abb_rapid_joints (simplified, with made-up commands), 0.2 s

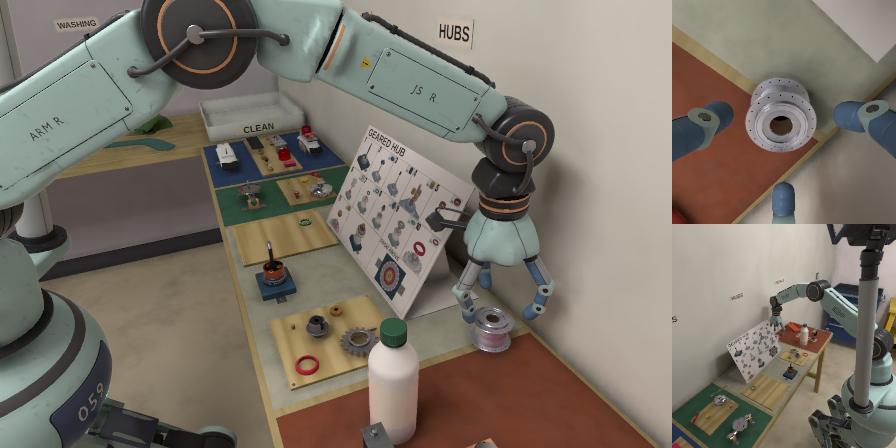R joints -5 46 62 0 58 -24, 630 57 75, 5 1 -100, 88 48 5, 76, tips 0 -47 147, 40 23 146, -40 23 147. Torso joints 146. Base. Camera 426 -438 490, -3 87 -48, 100 0 -6
MoveAbsJ [-4.8,45.8,61.7,-0.5,58.1,-23.7], v10, fine, tool0;
g_MoveTo 76.4;
Set_thumb [0.0,-46.5,146.5];
Set_index [39.6,22.9,146.3];
Set_middle [-40.3,22.9,146.9];
Set_torso [145.9];
Set_base [0.0,0.0,0.0];

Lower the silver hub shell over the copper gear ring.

MoveAbsJ [-4.7,47.8,61.9,-0.5,55.7,-23.8], v150, fine, tool0;
g_MoveTo 76.7;
Set_thumb [0.0,-46.7,146.5];
Set_index [40.0,23.0,146.3];
Set_middle [-40.6,23.0,147.0];
Set_base [-0.2,0.1,0.0];
